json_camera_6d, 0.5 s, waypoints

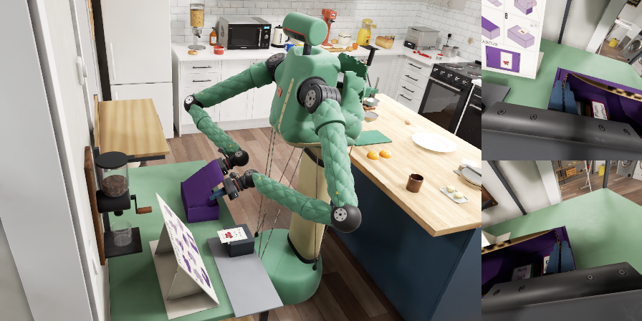R -190 73 1948, -91 41 -3, -24 -47 85, 2. L -137 172 1781, -91 42 -6, -30 -54 79, 2. Base. Camera 1194, 6 -86 -51
{"right": {"position": [-0.190, 0.073, 1.948], "rotation": [-0.336, -0.777, -0.532, -0.242, -0.474, 0.847], "gripper": 0.002}, "left": {"position": [-0.137, 0.172, 1.781], "rotation": [-0.298, -0.733, -0.612, -0.299, -0.537, 0.789], "gripper": 0.002}, "base": [0.000, 0.000, 0.000]}

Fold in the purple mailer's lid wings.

{"right": {"position": [-0.184, 0.095, 1.966], "rotation": [-0.110, -0.835, -0.539, -0.261, -0.499, 0.826], "gripper": 0.000}, "left": {"position": [-0.129, 0.197, 1.797], "rotation": [-0.100, -0.825, -0.556, -0.275, -0.514, 0.812], "gripper": 0.000}, "base": [0.000, 0.000, 0.000]}
